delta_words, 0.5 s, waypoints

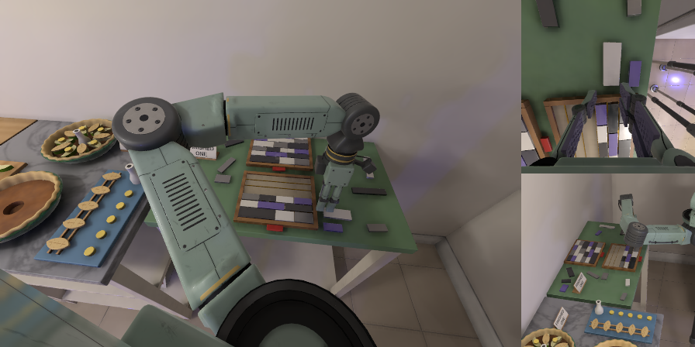R 177 460 319, -1 99 -10, -13 -10 -99, 38. Base. Head 22 48. Camera 1314, 0 74 67, 100 0 0

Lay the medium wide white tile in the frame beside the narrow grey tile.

R right 43 down 16 near 18 tipaway 6 cw 2 tipright 1 B500500500
